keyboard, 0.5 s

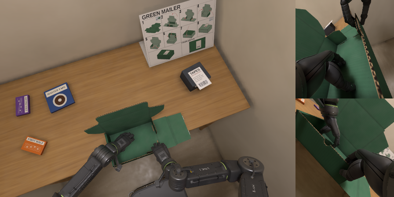R 35 932 63, -11 98 19, -47 -22 86, 4, tips 13 33 103, 18 51 105, 3 49 104, -11 48 102, -23 50 92. L -108 974 99, 0 100 1, -70 1 -72, 62, tips 11 0 105, 16 -73 105, 3 -76 105, -11 -79 102, -23 -80 90. Base. Camera 1788, 0 94 34, 100 0 0

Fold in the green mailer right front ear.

R> d17 r27 w15 i1 e5 j6 z4 thumb -3 -6 2 index 0 6 1 middle 0 1 0 ring 0 3 0 little 0 3 0 L> z4
